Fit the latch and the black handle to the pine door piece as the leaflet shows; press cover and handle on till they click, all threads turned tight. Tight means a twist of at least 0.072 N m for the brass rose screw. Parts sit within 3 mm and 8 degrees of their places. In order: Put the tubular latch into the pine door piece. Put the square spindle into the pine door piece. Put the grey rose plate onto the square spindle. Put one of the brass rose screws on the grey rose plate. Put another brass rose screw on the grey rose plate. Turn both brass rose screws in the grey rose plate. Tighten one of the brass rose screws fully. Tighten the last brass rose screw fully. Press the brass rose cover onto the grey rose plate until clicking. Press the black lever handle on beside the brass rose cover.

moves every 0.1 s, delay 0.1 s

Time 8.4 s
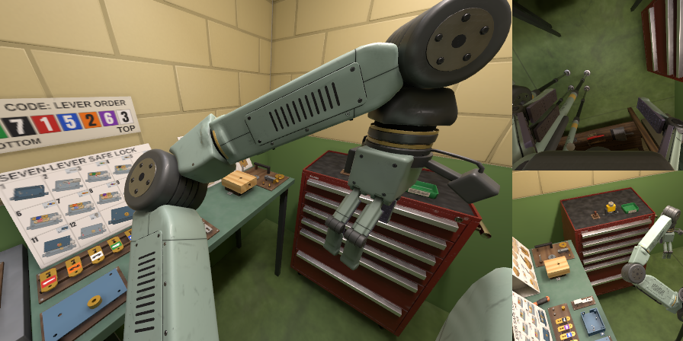C525 R543551301500600500582500557120e465534311

hold
B500499500
B502497500
B503494500
B505490500
B506487501
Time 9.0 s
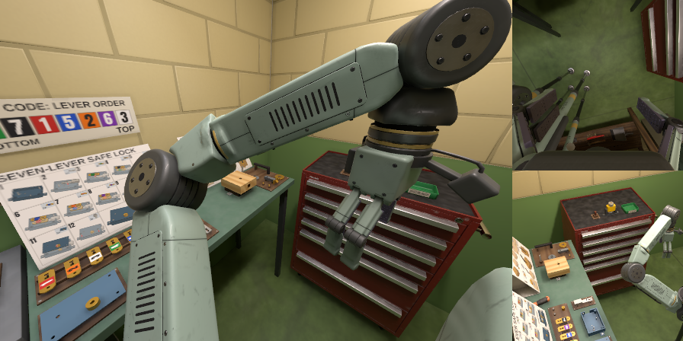C525 R543551301500600500582500557120e466534312

B508484501
B510481501
B511478501
B512475501
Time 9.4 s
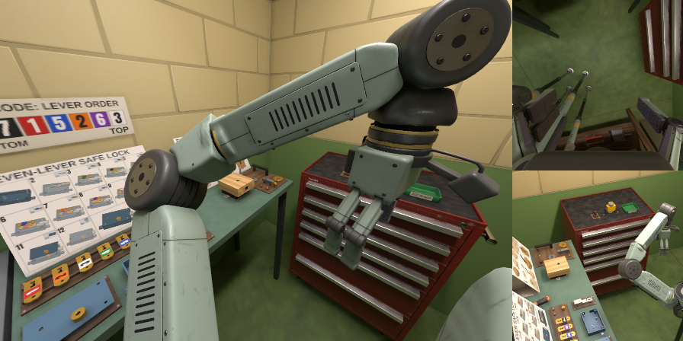C525 R543551301500600500582500557120e466534312

B514473501
B515471501
B516468501
B517465501
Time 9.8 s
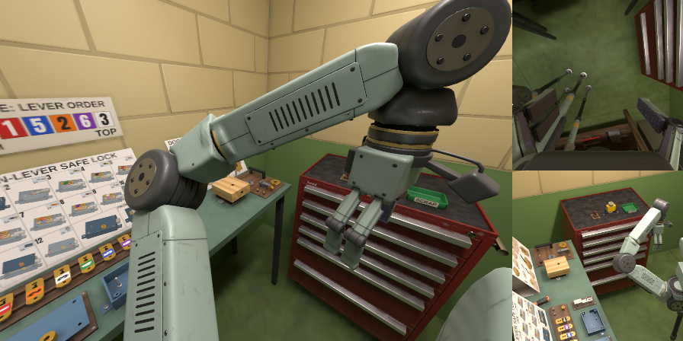C525 R543551301500600500582500557120e466534313

B518464501
B519462501
B520461501
B520459502
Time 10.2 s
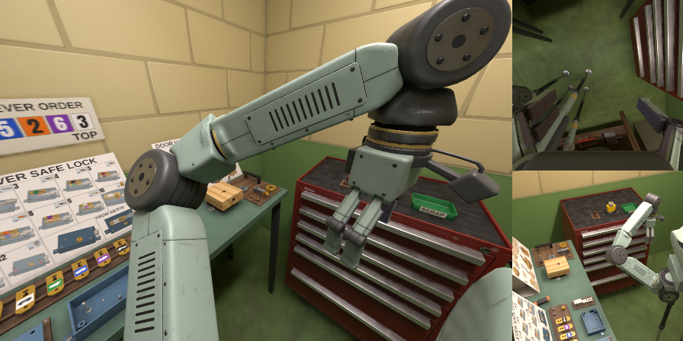C525 R543551301500600500582500557120e465534311

B521457502
B522456502
B522455501
B522456501
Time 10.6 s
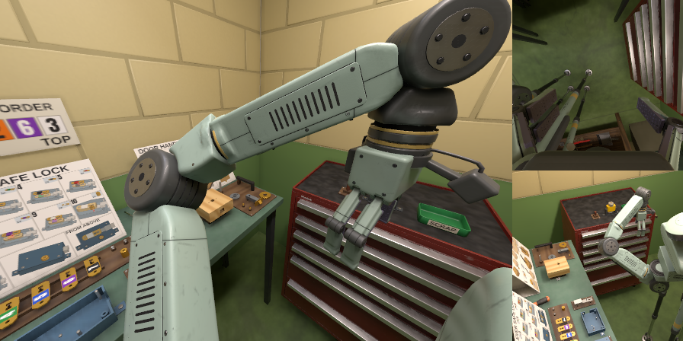C525 R543551301500600500582500557120e466534313

B523455502
B523455502
B522455502
B522456501
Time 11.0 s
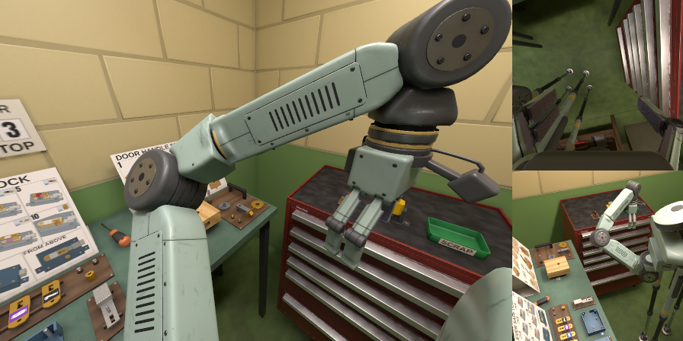C525 R543551301500600500582500557120e466534313

B522456502
B521457502
B521457502
B521458501
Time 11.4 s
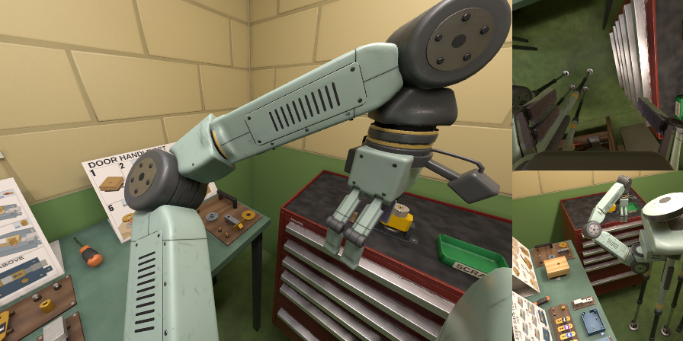C525 R543551301500600500582500557120e466534313

B520461501
B519462501
B518465501
B517467501
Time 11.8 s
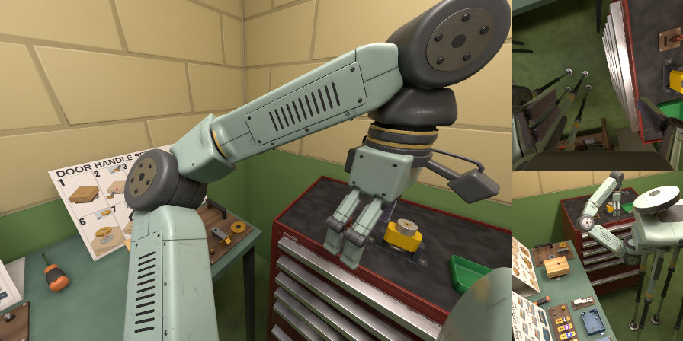C525 R543551301500600500582500557120e465534311

B516468501
B514470501
B513474501
B512477501
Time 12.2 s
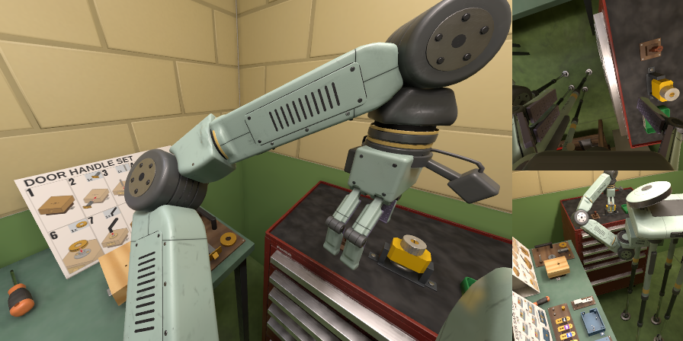C525 R543551301500600500582500557120e465534312

B511479501
B509481501
B507484501
B506488500
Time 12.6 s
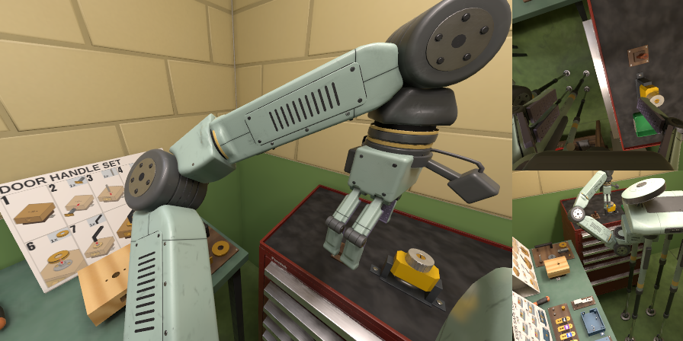C525 R543551301500600500582500557120e465534311

B505491500
B503495500
hold
hold
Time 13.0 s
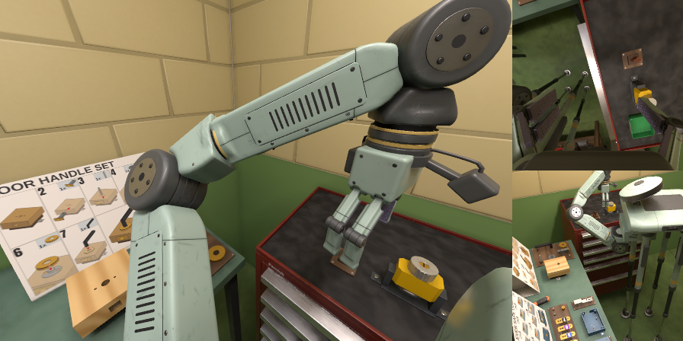C525 R543551301500600500582500557120e465534311

hold
hold
R491503504500499500460
R479506507500498500460e478506495
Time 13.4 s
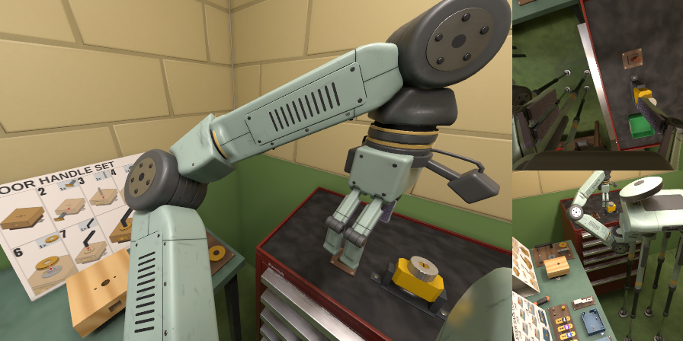C525 R543551301500600500582500557120e465534311

R465511512500497500460e463510490
R455514516500496500460e453513484
R449515518500496500460e449515479
R447516519500496500460e450515474
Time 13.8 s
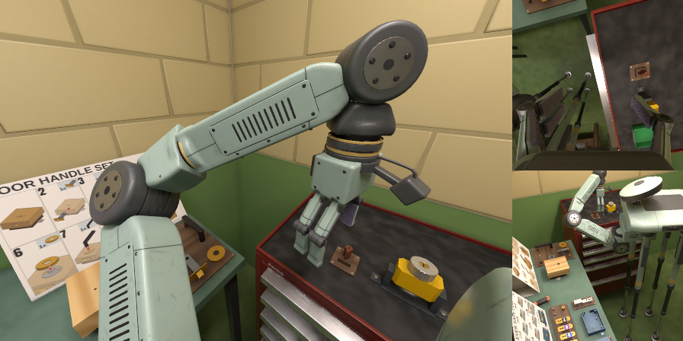C525 R530555305500600500579500561102e451538307

R448516519500496501460e453515470
R448516519500495501460e458514467
R448516518500495501462e462514466
R448516518500496501500e465512463
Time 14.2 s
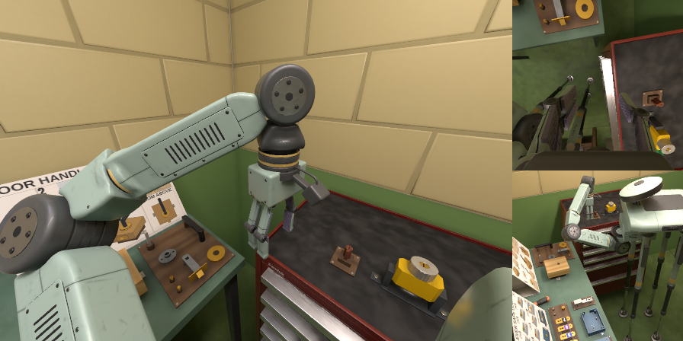C525 R504563315501600500574500567061e426547290

R449516518500496501500e470501454
R449516519500495501500e476494450
R448516519501495501500e481494452
R450516518501496500500e485505467
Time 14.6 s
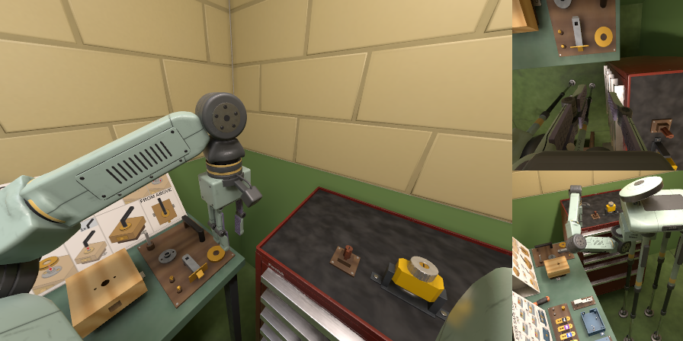C525 R481571322500600499570500572036e415547270

R454518517500496500500e488506474
R460522515500496501500e491504478
R472527511501497501500e492508485
R483531507
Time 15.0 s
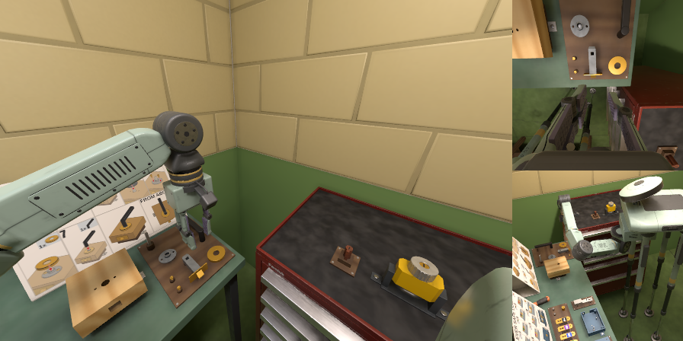C525 R462580329500600499566500576036e410550261

R492527504
R498519501
R501509500
hold
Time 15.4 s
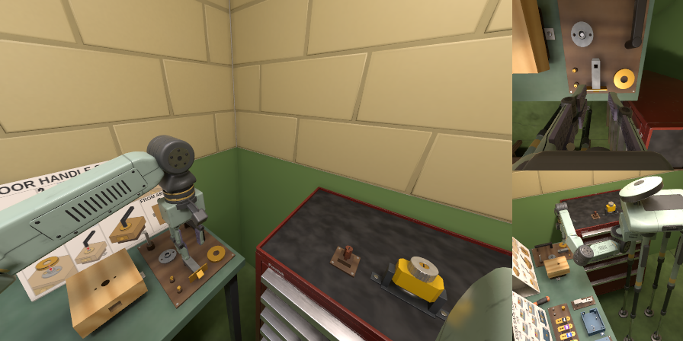C525 R459590330500600500565500576036e408555260

hold
hold
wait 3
R498508501
R496518502
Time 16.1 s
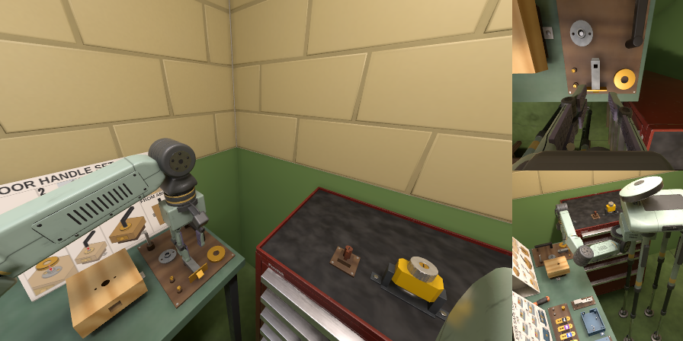C525 R459590330500600500565500576036e408555260

R495526502500499500500
R495530502
R496528502
R498523501
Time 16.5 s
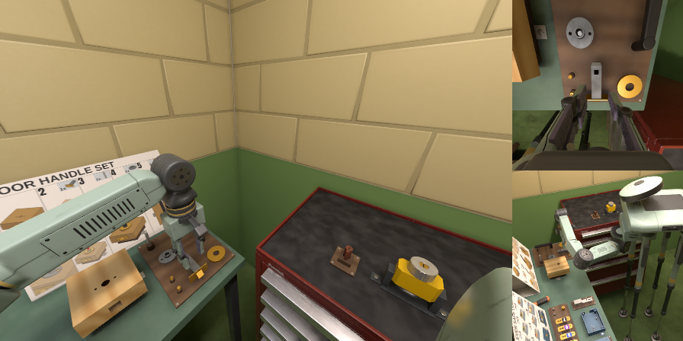C525 R457602331500600500565500576036e406562259

R499519500
R499514500
R500508500
hold
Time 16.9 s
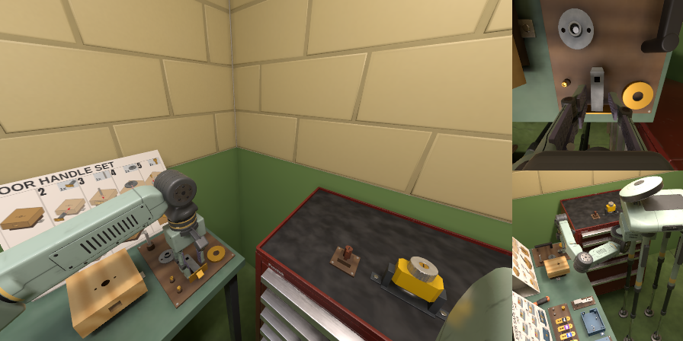C525 R456609331500600500565500576036e405565259

hold
R500499500500500500464
hold
R500500500
